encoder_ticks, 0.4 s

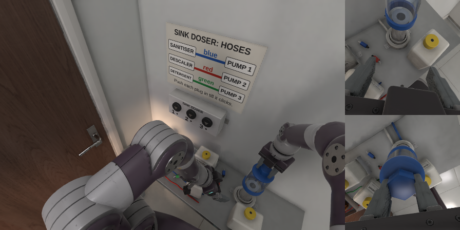R joints -9 23 28 85 0 44 -145, 478 -123 309, 0 0 -100, -45 -90 0, 41. L joints -17 -18 88 92 122 28 -157, 364 6 237, 37 -53 -76, -82 -58 0, 92. Torso joints 839. Base. Camera 13 40 938, 62 35 -70, 49 -87 0
1948,2307,2366,3013,2050,2550,400,41,1859,1847,3047,3096,3442,2371,264,92,839,0,0,2048

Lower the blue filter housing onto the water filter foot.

1948,2406,2418,2983,2051,2428,400,1,1859,1847,3047,3096,3441,2371,265,92,839,0,0,2048
